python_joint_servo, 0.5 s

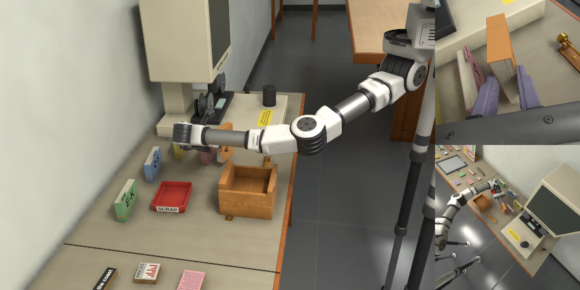R joints -50 72 81 56 53 98 97, 796 55 114, -25 -81 -53, -96 28 1, 23. Torso joints 685. Base. Camera 439 1265 821, 25 -83 -50, -97 -26 -6
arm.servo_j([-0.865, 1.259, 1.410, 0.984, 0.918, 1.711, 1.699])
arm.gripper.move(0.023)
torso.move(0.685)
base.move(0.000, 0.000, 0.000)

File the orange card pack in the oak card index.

arm.servo_j([-1.085, 1.533, 1.470, 1.540, 1.119, 1.571, 1.257])
arm.gripper.move(0.000)
